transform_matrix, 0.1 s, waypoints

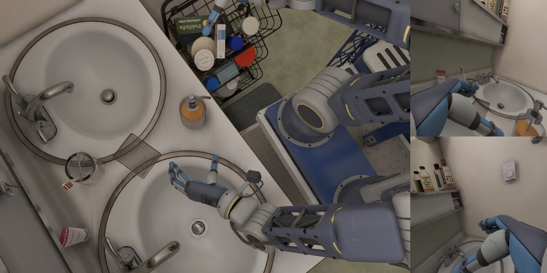R 411 -389 394, 90 9 -42, 17 -97 16, 81, tips 13 -10 103, 18 89 104, 3 90 105, -11 90 102. L 535 -158 201, -21 -82 -54, -95 31 -10, 81, tips 13 10 103, 18 -89 104, 3 -89 105, -11 -90 102. Camera 579 -43 964, -12 -20 -97, -87 49 1
right matrix: 0.398 0.171 0.901 0.411 0.218 -0.972 0.088 -0.389 0.891 0.161 -0.424 0.394; gripper: 0.081; thumb: 0.013 -0.010 0.103; index: 0.018 0.089 0.104; middle: 0.003 0.090 0.105; ring: -0.011 0.090 0.102
left matrix: -0.244 -0.946 -0.212 0.535 -0.487 0.309 -0.817 -0.158 0.839 -0.096 -0.536 0.201; gripper: 0.081; thumb: 0.013 0.010 0.103; index: 0.018 -0.089 0.104; middle: 0.003 -0.089 0.105; ring: -0.011 -0.090 0.102

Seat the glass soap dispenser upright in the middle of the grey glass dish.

right matrix: 0.398 0.171 0.901 0.411 0.217 -0.972 0.089 -0.389 0.892 0.160 -0.424 0.394
left matrix: -0.221 -0.946 -0.236 0.500 -0.545 0.320 -0.775 -0.214 0.809 -0.043 -0.586 0.165
